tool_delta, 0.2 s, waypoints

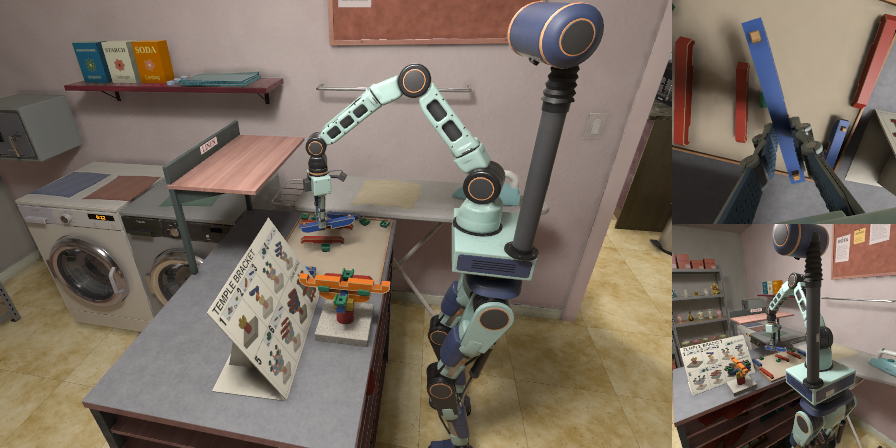R -76 691 1224, -1 100 0, 31 1 -95, 19. Base. Camera 844, -2 50 87, 100 3 0

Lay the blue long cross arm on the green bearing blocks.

R493559479500501481491 B500500500
